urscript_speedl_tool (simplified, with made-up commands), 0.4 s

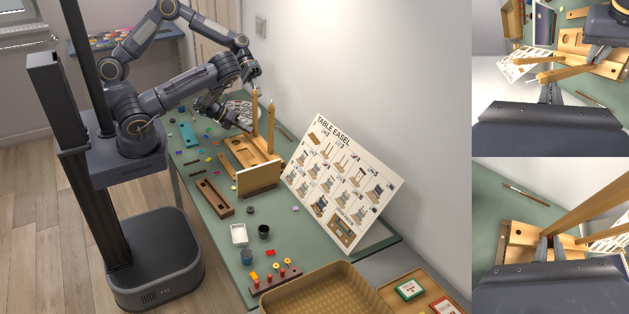R 25 830 1245, 84 54 -12, 32 -64 -70, 12. L 66 668 1263, 31 64 -70, -27 77 59, 2. Base. Camera 911, -2 62 79, 100 4 0

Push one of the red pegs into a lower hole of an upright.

right: speedl(in_tool([0.009, -0.001, 0.012, 0.00, 0.00, 0.00]), a=5)
right: rq_move(255)
left: speedl(in_tool([0.000, 0.000, 0.000, 0.00, 0.00, 0.00]), a=5)
left: rq_move(241)
set_base([0.000, 0.000, 0.000])
